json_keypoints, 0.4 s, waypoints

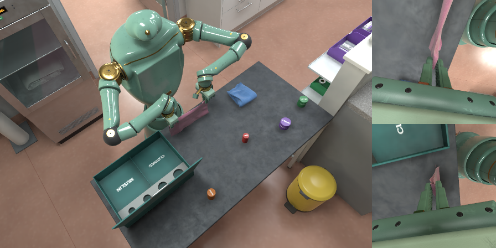R 348 -119 134, 1 -1 -100, -100 -1 -1, 9. L 349 131 134, 1 0 -100, -100 0 -1, 9. Base. Camera 1036 -439 1398, -43 26 -86, 62 78 -8
{"right": {"points": [346.8, -117.8, 253.6, 362.1, -118.5, 133.7, 333.3, -118.9, 133.5]}, "left": {"points": [348.3, 130.7, 254.1, 334.7, 130.9, 134.1, 363.4, 130.8, 134.2]}, "base": [0.0, 0.0, 0.000]}

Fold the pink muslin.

{"right": {"points": [365.5, -118.0, 226.9, 379.3, -118.8, 107.1, 353.9, -119.1, 106.8]}, "left": {"points": [367.2, 131.6, 227.7, 355.6, 131.7, 107.6, 380.6, 131.7, 107.8]}, "base": [0.0, -0.1, 0.000]}
